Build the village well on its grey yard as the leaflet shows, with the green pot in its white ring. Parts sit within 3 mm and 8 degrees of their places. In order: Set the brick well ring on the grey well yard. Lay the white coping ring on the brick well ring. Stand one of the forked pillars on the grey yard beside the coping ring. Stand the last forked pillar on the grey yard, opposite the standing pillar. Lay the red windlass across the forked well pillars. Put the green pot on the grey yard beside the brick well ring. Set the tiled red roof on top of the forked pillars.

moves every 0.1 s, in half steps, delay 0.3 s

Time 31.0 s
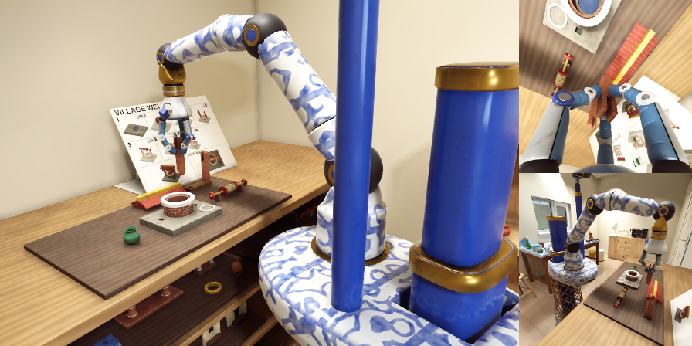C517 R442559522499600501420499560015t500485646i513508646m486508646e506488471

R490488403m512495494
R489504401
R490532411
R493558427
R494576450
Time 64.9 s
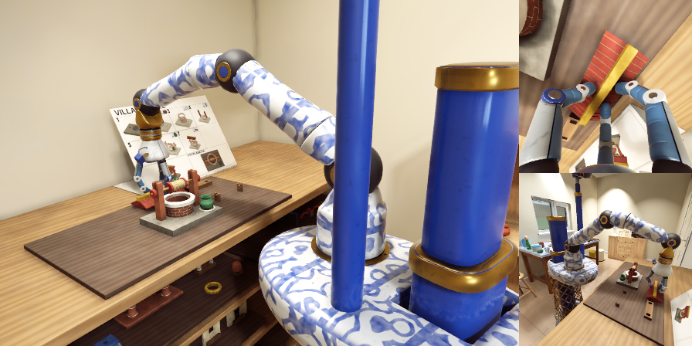C517 R424590521500600500421500561034t500475647i521513647m479512647e489507477

Rt500505500
Rt500505500i495497500m505497500
Rt500505500i495497500m505497500
Rt500500499i495497500m505497500
Rt500500499i495497499m505496499
Ri495497499m506496499
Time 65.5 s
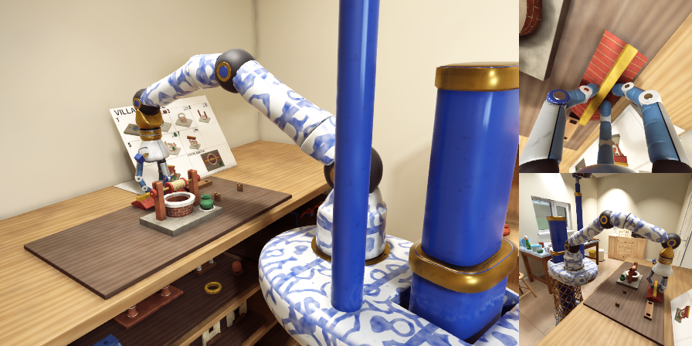C517 R424589521500600500421500561023t500480647i516510647m484510647e489507477

R502502499i495497500
Ri496497500m505496500
Ri500499500m505496500
Rm505496499
Rt500501500i498498499
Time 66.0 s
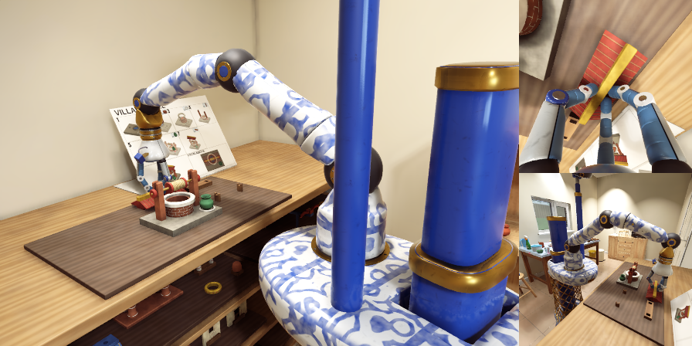C517 R424589521500600500421500561015t500479647i510507647m490507647e489507477

Rt500505498i493495496m506495496
Rt500509496i488492493m510492492
Rt500512495i486491492m513491491
Rt500512495i488492493m511491492
hold
hold
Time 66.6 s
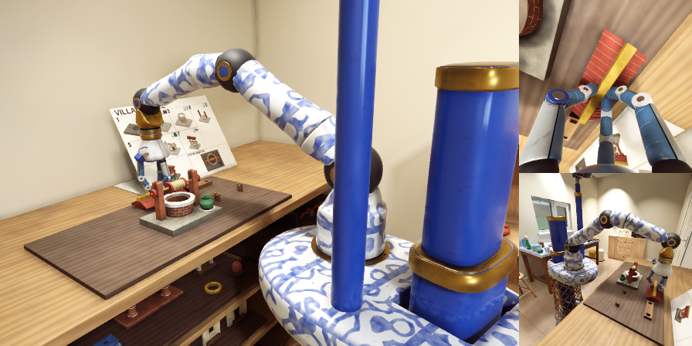C517 R424589521500600500421500561009t500479647i508505646m495505646e489507477

R502482499
R503460495
R510432484
R519414470
R530410455
R537416445
R543428434
